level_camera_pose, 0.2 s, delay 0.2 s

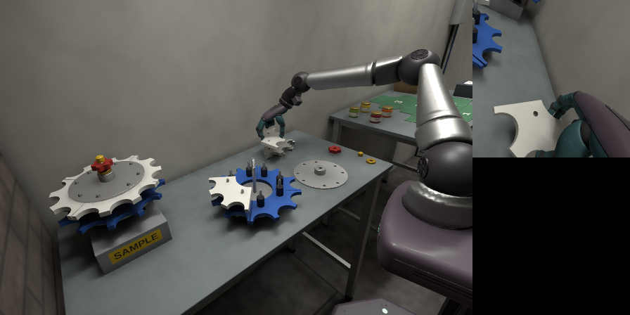R 110 428 937, 0 100 1, -100 0 8, 57, tips 15 11 124, 24 83 125, 6 83 125, -10 43 56, -22 42 51. Base. Camera 1374, -4 48 88, 100 8 0
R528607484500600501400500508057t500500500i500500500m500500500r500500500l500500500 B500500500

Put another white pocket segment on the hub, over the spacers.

R522603476500600500404500472042t501527496i500488499m499486497l501499501
